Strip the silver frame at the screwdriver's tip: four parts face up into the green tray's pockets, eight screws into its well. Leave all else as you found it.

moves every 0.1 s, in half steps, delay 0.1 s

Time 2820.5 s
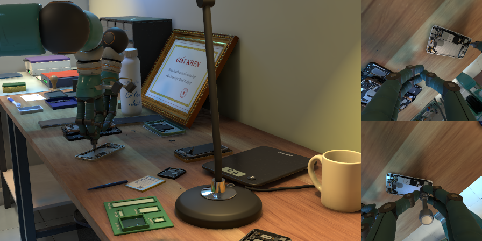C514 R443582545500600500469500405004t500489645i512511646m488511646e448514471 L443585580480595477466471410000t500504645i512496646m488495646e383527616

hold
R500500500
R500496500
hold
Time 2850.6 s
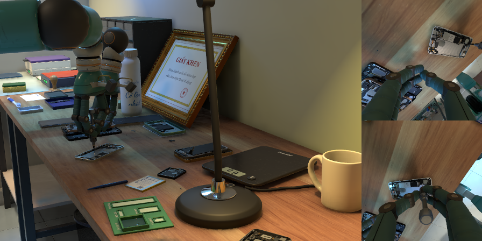C514 R443580543500600500429500429004t500489644i512510646m488511645e448511470 L443585580480595477466471410000t500504645i512496646m488495646e383527616

R500500498500604500500
R500502498500604500500e500496498
R500500498500602500500
R500498498500602500500
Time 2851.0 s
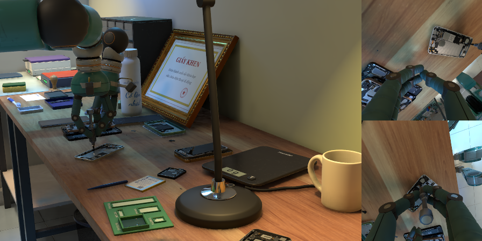C514 R443580543500600500400500497004t500489644i512510646m488511645e448510470 L443585580480595477466471410000t500504645i512496646m488495646e383526616

R498500498500604500500
R498500498500604500500e500494500
R498500498500602500500
R498500500500602500500
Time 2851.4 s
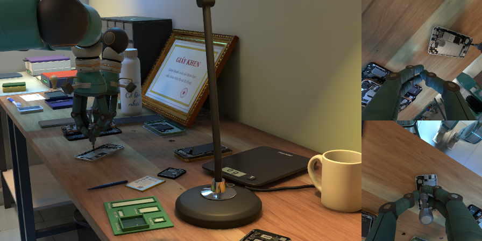C514 R443580543500600500420500560004t500489644i512510646m488511645e448510469 L443585580480595477466471410000t500504645i512496646m488495646e383527616

R498500502500604500500
R498500500500604500500e500496500
R498500500500602498500
R498498502500596498500
